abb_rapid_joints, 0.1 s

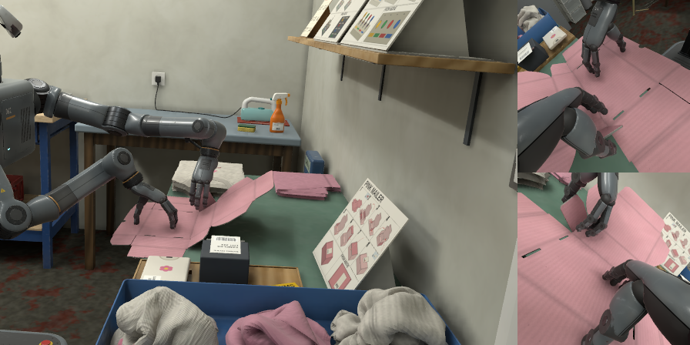R joints 26 20 -45 108 1 -86 54, 557 -31 16, 4 -1 -100, 100 2 4, 96, tips 17 -9 122, 29 106 123, 6 107 124, -18 107 121. L joints 70 23 -42 46 77 -94 -65, 674 136 62, -4 33 -94, 11 94 33, 62, tips 14 -19 126, 27 -88 126, 6 -107 124, -16 -89 124. Torso joints 588. Base. Camera 848 -1641 626, 1 97 -26, 100 1 8
T_ROB_R: MoveAbsJ [25.8,19.8,-45.1,108.0,1.2,-86.2,53.6], vmax, fine, tool0;
T_ROB_R: g_MoveTo 96.0;
T_ROB_R: Set_thumb [17.5,-9.2,121.8];
T_ROB_R: Set_index [29.1,106.2,123.4];
T_ROB_R: Set_middle [5.6,107.1,124.4];
T_ROB_R: Set_ring [-18.0,106.9,121.1];
T_ROB_L: MoveAbsJ [70.0,23.4,-42.3,46.1,76.9,-93.6,-65.2], vmax, fine, tool0;
T_ROB_L: g_MoveTo 61.6;
T_ROB_L: Set_thumb [14.2,-19.4,125.6];
T_ROB_L: Set_index [27.3,-88.0,126.4];
T_ROB_L: Set_middle [5.6,-107.2,124.1];
T_ROB_L: Set_ring [-16.3,-89.4,124.1];
Set_torso [587.7];
Set_base [0.0,0.0,0.0];

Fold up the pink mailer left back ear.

T_ROB_R: MoveAbsJ [25.7,19.7,-45.0,107.4,1.8,-86.2,53.5], vmax, fine, tool0;
T_ROB_R: Set_thumb [16.8,-7.7,122.3];
T_ROB_R: Set_index [29.1,105.9,123.5];
T_ROB_R: Set_middle [5.6,102.2,125.5];
T_ROB_R: Set_ring [-18.0,106.8,121.1];
T_ROB_L: MoveAbsJ [70.3,23.1,-42.4,45.3,76.9,-93.5,-65.6], vmax, fine, tool0;
T_ROB_L: g_MoveTo 34.0;
T_ROB_L: Set_thumb [16.2,-43.4,121.6];
T_ROB_L: Set_index [26.3,-76.0,126.4];
T_ROB_L: Set_ring [-15.3,-77.4,124.1];
Set_base [-0.1,0.0,0.0];
